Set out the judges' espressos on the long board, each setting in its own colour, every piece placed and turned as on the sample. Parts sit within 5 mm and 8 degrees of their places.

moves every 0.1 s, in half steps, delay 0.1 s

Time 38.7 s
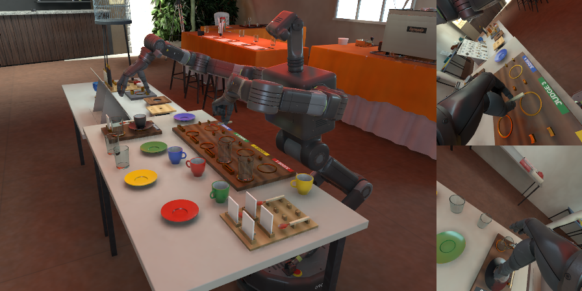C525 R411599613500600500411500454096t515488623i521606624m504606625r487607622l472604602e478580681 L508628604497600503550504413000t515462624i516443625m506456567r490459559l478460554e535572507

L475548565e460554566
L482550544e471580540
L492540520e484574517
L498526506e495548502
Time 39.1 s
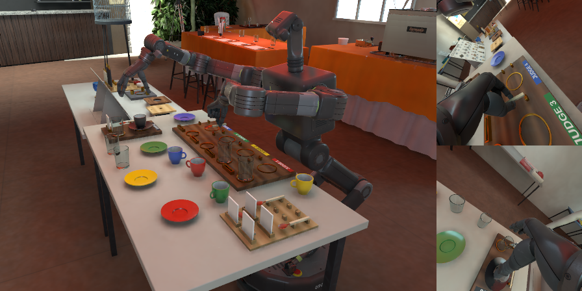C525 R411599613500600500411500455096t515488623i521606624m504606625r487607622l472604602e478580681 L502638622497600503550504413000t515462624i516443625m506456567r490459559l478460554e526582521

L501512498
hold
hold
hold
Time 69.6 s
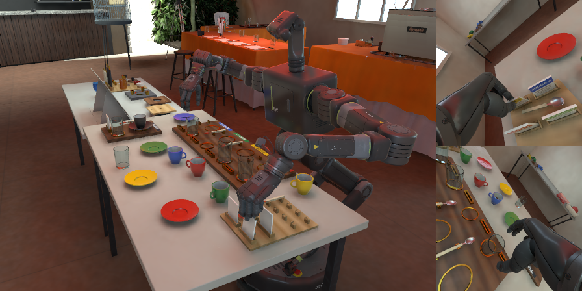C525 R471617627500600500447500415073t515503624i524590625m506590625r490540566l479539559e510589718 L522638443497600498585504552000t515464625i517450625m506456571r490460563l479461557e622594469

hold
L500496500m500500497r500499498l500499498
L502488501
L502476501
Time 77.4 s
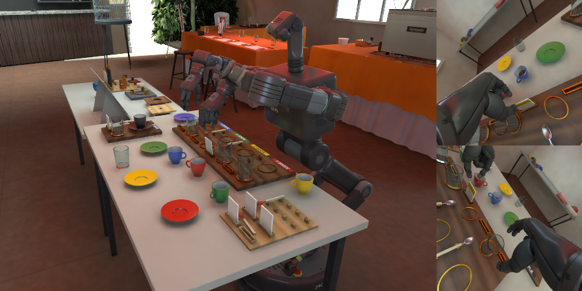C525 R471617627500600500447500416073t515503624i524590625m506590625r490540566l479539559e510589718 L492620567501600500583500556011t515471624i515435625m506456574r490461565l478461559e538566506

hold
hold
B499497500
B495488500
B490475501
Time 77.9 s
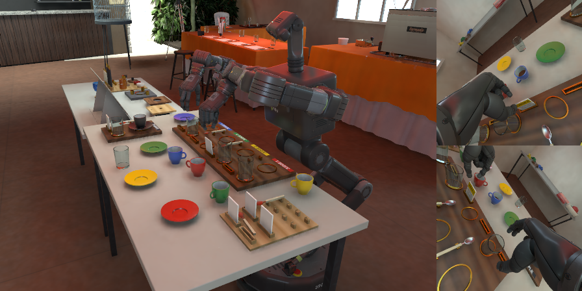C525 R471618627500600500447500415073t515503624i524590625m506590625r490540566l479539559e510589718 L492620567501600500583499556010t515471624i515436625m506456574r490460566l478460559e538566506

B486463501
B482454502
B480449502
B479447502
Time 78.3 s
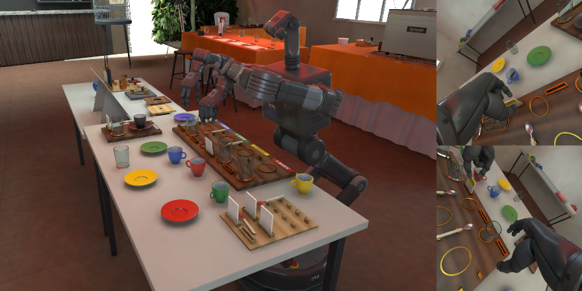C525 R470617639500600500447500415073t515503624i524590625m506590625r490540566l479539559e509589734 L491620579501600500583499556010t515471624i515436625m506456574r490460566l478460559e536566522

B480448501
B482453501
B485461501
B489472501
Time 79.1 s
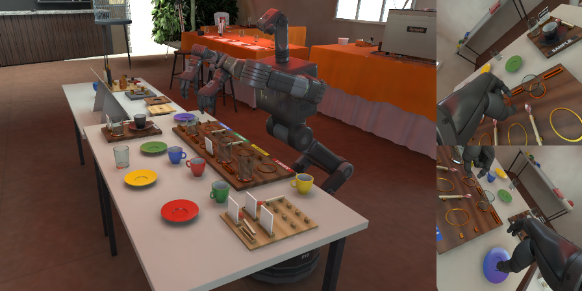C525 R466617675500600500447500415073t515503624i524590625m506590625r490540566l479539559e503589765 L488620615501600500583500556010t515471624i515436625m506456574r490460566l478460559e534566553

hold
hold
hold
hold
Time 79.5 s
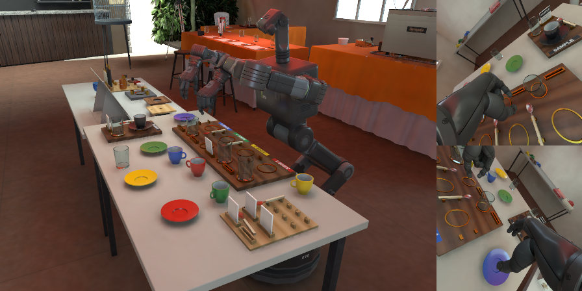C525 R466618674500600500447500415073t515503624i524590625m506590625r490540566l479539559e504589765 L487620614501600500582499557010t515471624i515436625m506456574r490460566l478460559e534566553

hold
R493498497 L505498489t500502500i499497500
R480498501500504500500 L507498479t500503500i499496500
R463498500500512500500 L509500458i500497500
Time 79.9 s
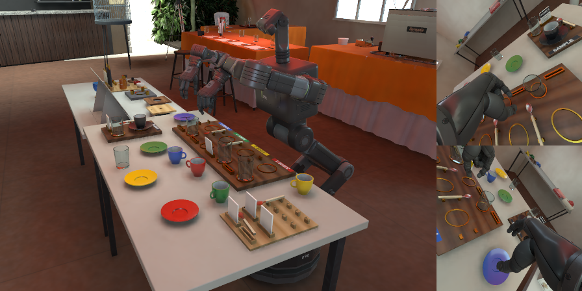C525 R465618674500600500447500415073t515503624i524590625m506590625r490540566l479539559e503589765 L487620613501600500583499557011t515471624i515435625m506456574r490460566l478460559e534566553

R447496498500520500500 L511500435
R435496495500528500500 L516500414
R430496497502534501500 L520500400e568508429
R427498498501538503500 L520502394499502502500
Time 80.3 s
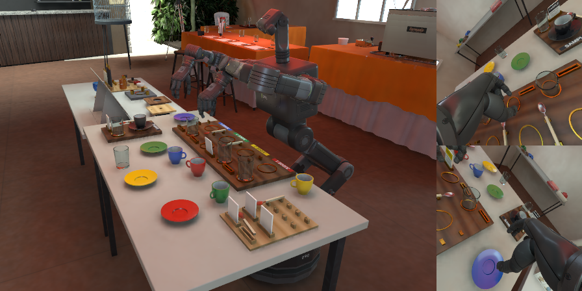C525 R454617674501600500436500423073t515503624i524590625m506590625r490540566l479539559e499590762 L489620601501600500582499557015t515474624i515433625m506456574r490460566l478460559e542568542

R429498499499538502500 L519500395
R427498498500540500500 L520502394
R425496499502540501500 L521502392
R427496498501538503500 L520502394e591520453
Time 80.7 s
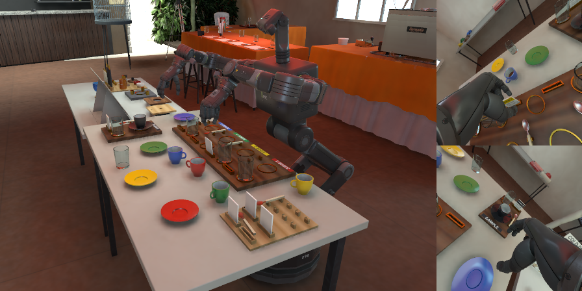C525 R438618673501600500417501444073t515503624i524590625m506590625r490540566l479539559e491590756 L493621578500600500583500556015t515474624i515433625m506456574r490460566l478460559e560572527

R429496499501538503500 L520500394499502502500e594516461
R429496499499538502500 L520500394e588516471
R427496498499538502500e464492455 L521500392
R427498498502538501500 L521502392
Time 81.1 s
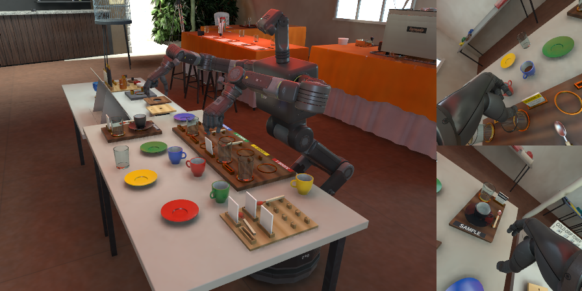C525 R422617673500600500405500469073t515503624i524590625m506590625r490540566l479539559e483591747 L497622556499600500584501555015t515474624i515433625m506456574r490460566l478460559e580576518

R430496497502538501500 L518502393499502502500
R432498498502532501500 L518502393
R440498499501524503500 L520500394
R457498500499516502500 L519502395
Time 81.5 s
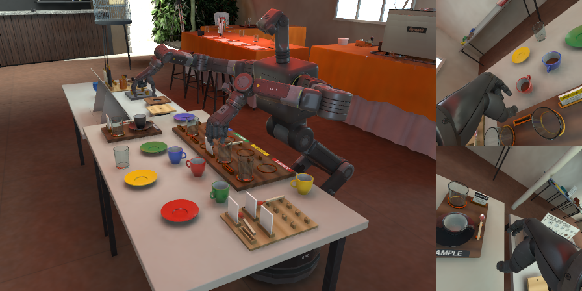C525 R408617673501600500400501493073t515503624i524590625m506590625r490540566l479539559e476589736 L500622536499600500584501554015t515474624i515433625m506456574r490460566l478460559e595581515

R472496499 L520502394497500501500
R487496501 L519502395497502501500
L519502395499502502500e530504501
L520502394
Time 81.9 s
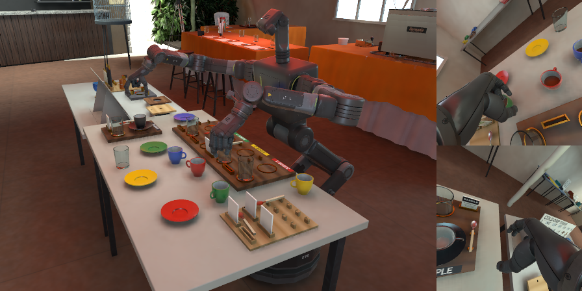C525 R399617672501600500400501502073t515503624i524590625m506590625r490540566l479539559e473589731 L504623510499600499584502553015t515474624i515433625m506456574r490460566l478460559e604584515

L519502395
L520506394497500501500
L517506395497502503500
L519508397
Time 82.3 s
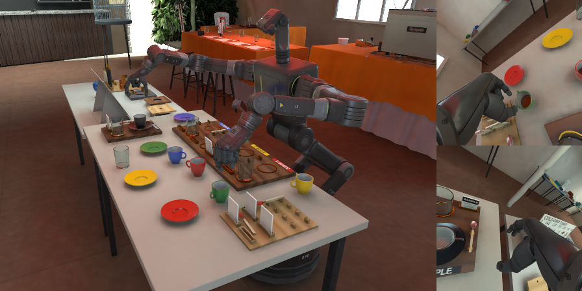C525 R399617673500600500400500502073t515503624i524590625m506590625r490540566l479539559e473589731 L508625487498600499585502553015t515474624i515433625m506456574r490460566l478460559e607585515

L517510401
L515512415e473500497
L513514432e475498498
L509514456
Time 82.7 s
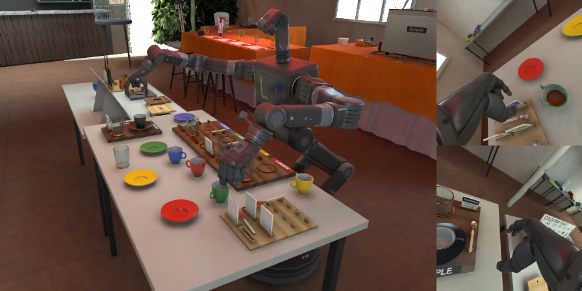C525 R399617672500600500400500502073t515503624i524590625m506590625r490540566l479539559e473589731 L512627466497600499585503552015t515474624i515433625m506456574r490460566l478460559e603586515

L503514482
L503508497
hold
L501498503
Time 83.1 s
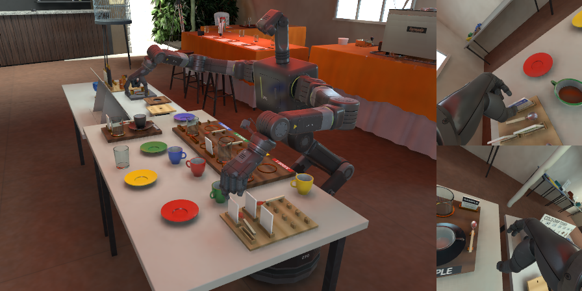C525 R399617672500600500400500502073t515503624i524590625m506590625r490540566l479539559e473589731 L513631460497600498585503552015t515474624i515433625m506456574r490460566l478460559e601587515

hold
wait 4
L501496503
L500496504
hold
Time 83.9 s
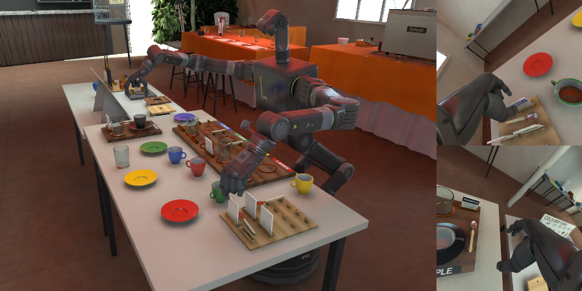C525 R399617672500600500400500502073t515503624i524590625m506590625r490540566l479539559e473589731 L513631460497600498585504552015t515474624i515433625m506456574r490460566l478460559e601587515

hold
hold
L503506503t500494500i500505500
L504518506
L505524504i500505500
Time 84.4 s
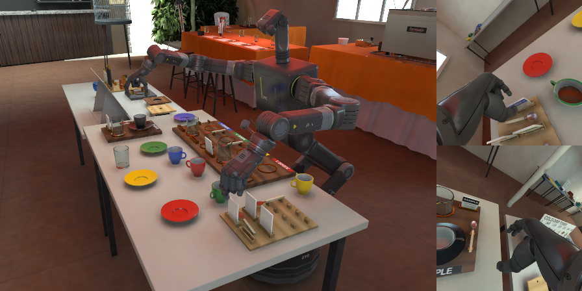C525 R399617672500600500400500502073t515503624i524590625m506590625r490540566l479539559e473589731 L513631460497600498585504552013t515473624i515433626m506456574r490460566l478460559e601587515

L503522503t500496500i500505500
L501516503t500496500i500505500
L499512502t500496500i500506500
L500506500t500496500i501506500
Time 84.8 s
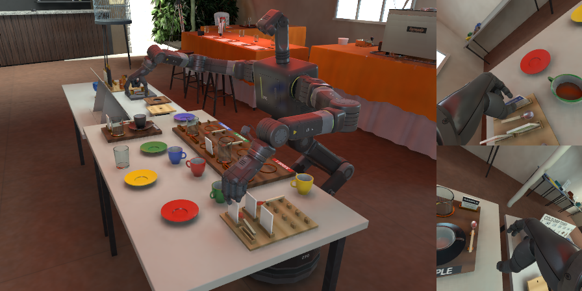C525 R399617672500600500400500502073t515503624i524590625m506590625r490540566l479539559e473589731 L513636461497600498585504552003t515467624i516440626m506456574r490460566l478460559e602589515

Lt500496500i501506500
L501498503t500496500i501506499
Lt500495500
Lt500497499i500504499
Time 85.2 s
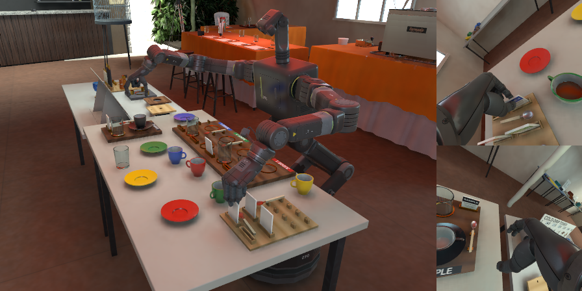C525 R399617672500600500400500502073t515503624i524590625m506590625r490540566l479539559e473589731 L513638461497600498585503552000t515463625i516446626m506456574r490460566l478460559e602589515

Lt501494498i501506498m500500497r500500497l501500498
L502498501i501507498
Lt501493498i502508498m500500497l501500497
Li501508498m500500497r500500497
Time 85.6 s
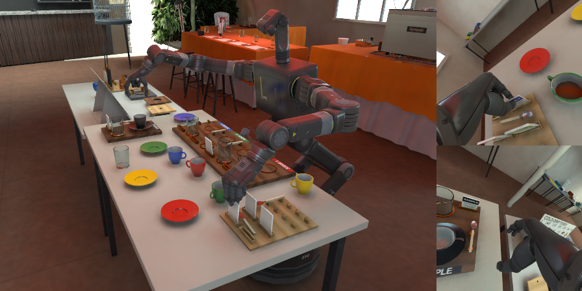C525 R399617672500600500400500502073t515503624i524590625m506590625r490540566l479539559e473589731 L513638461497600498585504552000t515462625i516447626m506456572r490460564l479460558e602589515

Lm500500497l500500498
L501496503
L501488503i501506498m500500497r499499498l500499498
L501474503
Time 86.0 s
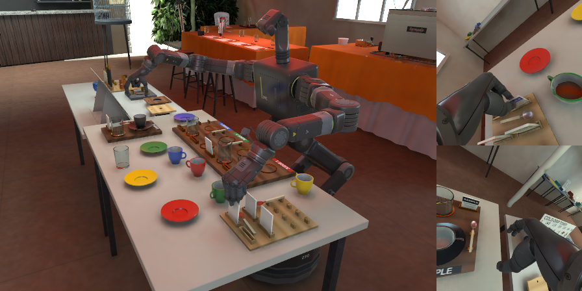C525 R399617672500600500400500502073t515503624i524590625m506590625r490540566l479539559e473589731 L513638461497600498585504552000t515463625i517449626m506456569r491460561l479460555e602589515

L498454510
L495436524
L488432549
L480434576
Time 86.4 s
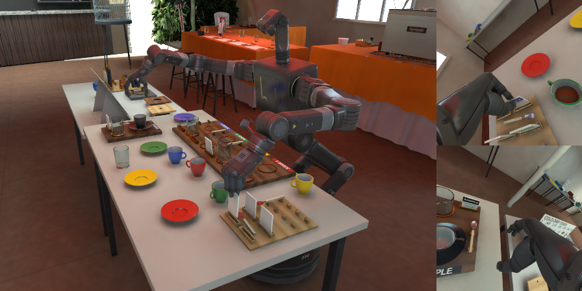C525 R399617672500600500400500502073t515503624i524590625m506590625r490540566l479539559e473589731 L512629463497600498585504552000t515463625i517449625m507456566r490459560l479459554e602587515

L473446593e506478502
L470456600e501480503
L468466604e493482501
L467472606501500503500
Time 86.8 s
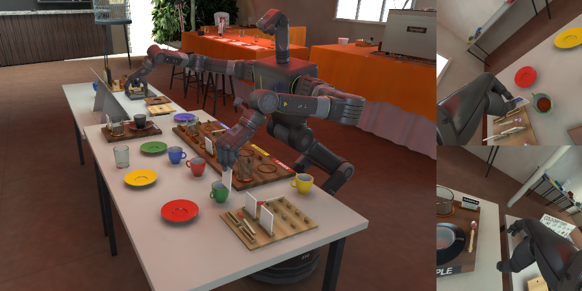C525 R399617673500600500400500502073t515503624i524590625m506590625r490540566l479539559e473589731 L507618481497600498585504552000t515463625i517449625m507456566r490459559l479459554e604583515

L468476604
L467476606
L468480608
L469482606t501491497i500504499r500499499e460478503
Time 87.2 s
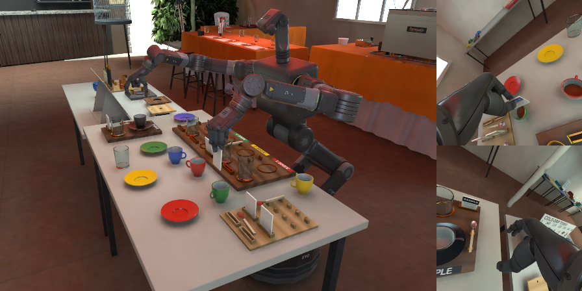C525 R399617672500600500400500502073t515503624i524590625m506590625r490540566l479539559e473589731 L499613503496600498585505553000t515463625i517449625m507456566r490459559l479459554e600581515

L467484606500500500500e452474506
L467486606e442476509
L468488608e437480511
L468488608499502502500e436476515
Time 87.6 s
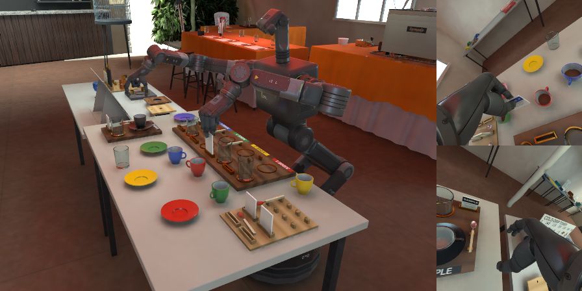C525 R399617673500600500400500502073t515503624i524590625m506590625r490540566l479539559e473589731 L492610525496600497585505553000t515462624i516448626m507456566r490458559l479459554e591576517

L467486606i501506498e431474519
L469488606e427472526
L469490606
L469488606
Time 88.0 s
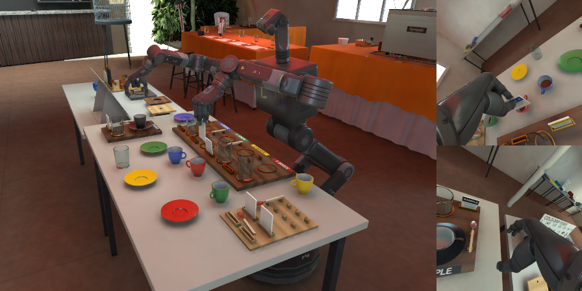C525 R399617673500600500400500502073t515503624i524590625m506590625r490540566l479539559e473589731 L485608548495600497585506552000t515463625i517448626m507456566r490458559l479459554e576571521

L469488606499500502500
L469488606e420470553
L468490604
L468490604
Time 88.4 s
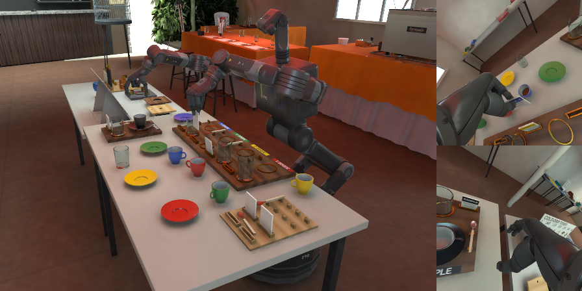C525 R399618673500600500400500502073t515503624i524590625m506590625r490540566l479539559e473589731 L479606568494600496585507552000t515463625i517449625m507456566r490458559l479459554e559565530

L469496606
L469496606501498503500e429482577
L469500606e433484583
L470502604499500502500e438488587
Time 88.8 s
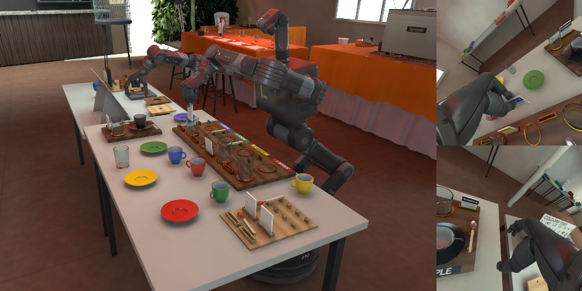C525 R399618673500600500400500502073t515503624i524590625m506590625r490540566l479539559e473589731 L470605593494600496585507553000t515463625i517449625m507456566r490458559l479459554e543561545

L470506604
L471510603
L471524601
L471534596499500502500
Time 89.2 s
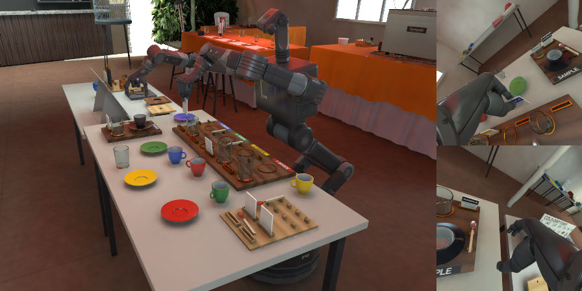C525 R399617673500600500400500502073t515503624i524590625m506590625r490540566l479539559e473589731 L464606613494600496585508553000t515463625i517449625m507456566r490458559l479459554e530560564

L476550583e464526582
L482564564e467546564
L492570536501500503500e474560532
L497568512e481564509
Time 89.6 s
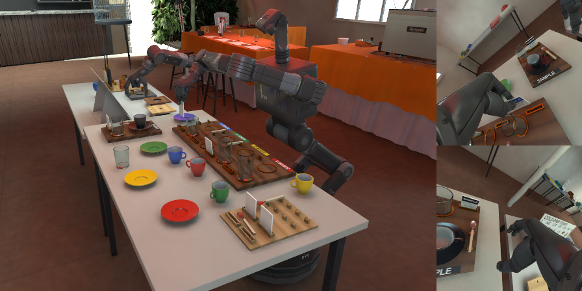C525 R399618673500600500400500502073t515503624i524590625m506590625r490540566l479539559e473589731 L457617634493600495584508553000t515463625i517449626m507456566r490458559l479459554e522566580

L502550501e487556499
L504532500e491542501
L502512501
hold
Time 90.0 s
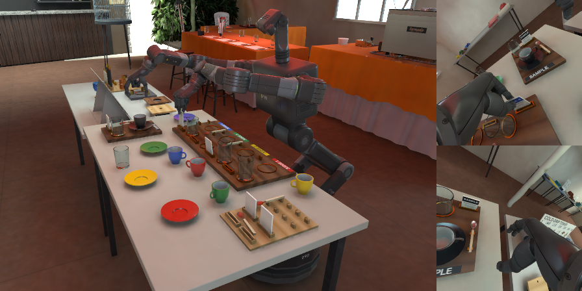C525 R399618673500600500400500502073t515503624i524590625m506590625r490540566l479539559e473589731 L457629636493600495584509553000t515463625i517449625m507456566r490458559l479459554e519578581

hold
hold
L503498497
hold
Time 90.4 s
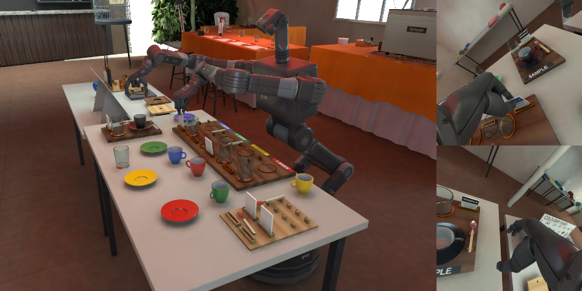C525 R399617673500600500400500502073t515503624i524590625m506590625r490540566l479539559e473589731 L457629636492600495584509553000t515463625i517449625m507456566r490458559l479459554e519578581

hold
L502500496503496499500
L500502496505492498500
L500504496505492498500
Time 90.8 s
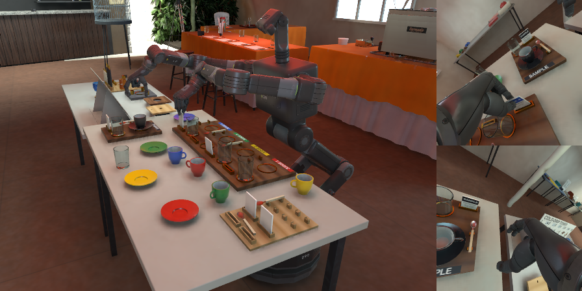C525 R399618673500600500400500502073t515503624i524590625m506590625r490540566l479539559e473589731 L457630636493600496583508555000t515463625i517449625m507456566r490458559l479459554e519578581

L503506499
L504506500
L503506499
L503506499
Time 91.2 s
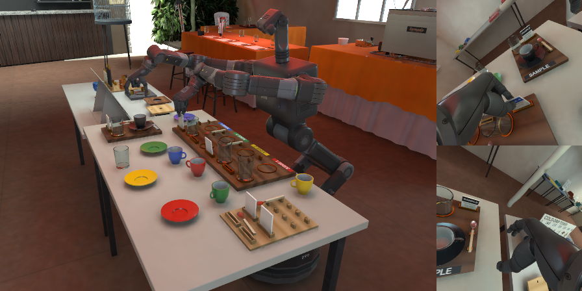C525 R399618673500600500400500502073t515503624i524590625m506590625r490540566l479539559e473589731 L457631636494600498582506557000t515463625i517449626m507456566r490458559l479459554e519580581

L503508499
L503508499
L503506499
L503504499
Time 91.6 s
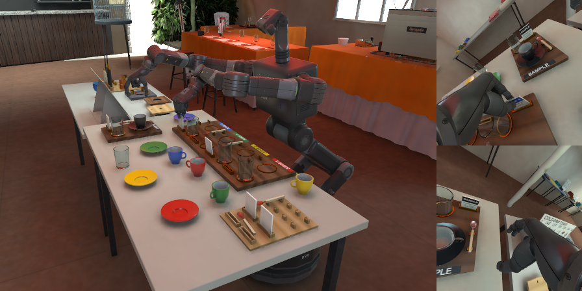C525 R399618673500600500400500502073t515503624i524590625m506590625r490540566l479539559e473589731 L456634635494600498582506557000t515463625i517449626m507456566r490458559l479459554e519581581

L503504499
hold
hold
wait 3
L505498498
